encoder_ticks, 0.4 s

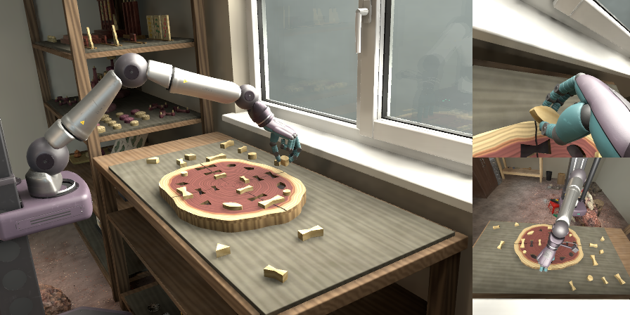R joints 18 50 -1 58 -14 36 24, 736 -237 96, 0 0 -100, 83 -55 0, 21, tips 15 27 124, 24 61 126, 6 63 125, -10 42 56, -22 42 51. Torso joints 516. Base. Camera -97 -1412 582, 46 83 -31, 86 -50 -6
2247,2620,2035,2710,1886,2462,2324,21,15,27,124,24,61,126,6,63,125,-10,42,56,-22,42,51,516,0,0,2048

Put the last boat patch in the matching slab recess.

2358,2560,2056,2830,1911,2391,2248,6,17,49,117,22,49,122,6,53,121,-11,42,56,-22,42,51,516,0,0,2048
